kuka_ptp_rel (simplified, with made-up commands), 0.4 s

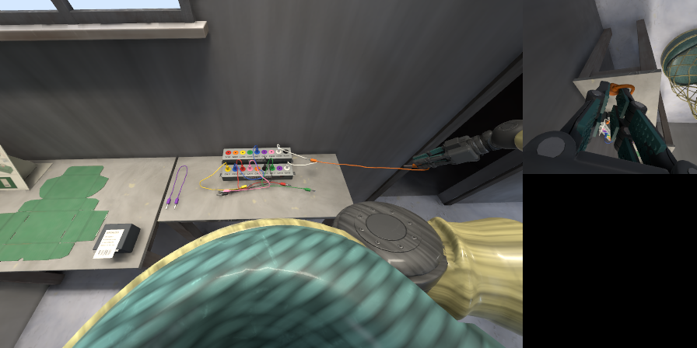R joints 66 136 83 103 137 56 -86, 174 -847 274, 44 26 -86, -51 86 -1, 13. Torso joints 818. Base. Head -30 54. Camera 113 -46 836, 50 -29 -82, -51 -86 0

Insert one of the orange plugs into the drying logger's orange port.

PTP_REL {A1 -1.46, A2 3.06, A3 2.31, A4 1.11, A5 -1.87, A6 5.07, A7 -4.15}
GRIP(0.0)
